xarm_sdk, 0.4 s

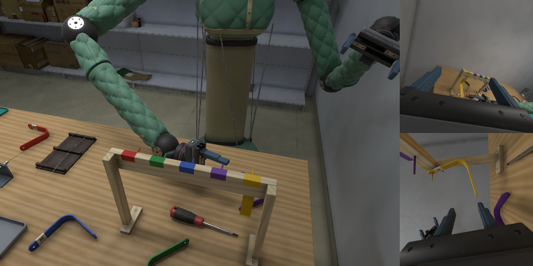R 854 -59 129, 48 88 3, 15 -4 -99, 52. L 763 272 423, 83 -56 -7, -52 -81 28, 110. Camera 1383 -96 673, -79 -4 -61, -5 100 0
right.set_servo_cartesian([854.3, -58.9, 128.6, -88.0, -8.5, -29.1])
right.set_gripper_position(399)
left.set_servo_cartesian([763.5, 271.5, 423.3, 104.1, -72.9, 42.5])
left.set_gripper_position(850)

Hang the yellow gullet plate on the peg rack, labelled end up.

right.set_servo_cartesian([821.6, -57.1, 140.1, -87.5, -8.8, -28.4])
right.set_gripper_position(850)
left.set_servo_cartesian([764.5, 271.8, 422.9, 104.0, -72.9, 42.6])
